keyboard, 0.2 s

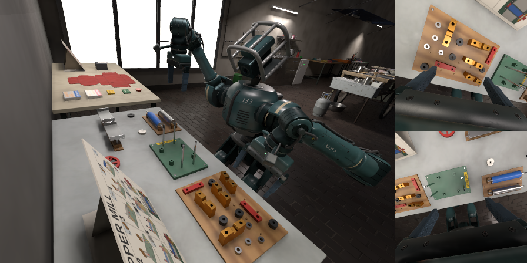R -65 209 782, 0 100 0, -56 0 83, 110. L 204 373 425, -25 97 9, -67 -24 70, 110. Base. Camera 522, 5 48 88, 99 -11 0

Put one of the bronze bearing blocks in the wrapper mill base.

L> a17 w7 k3 e3 l1
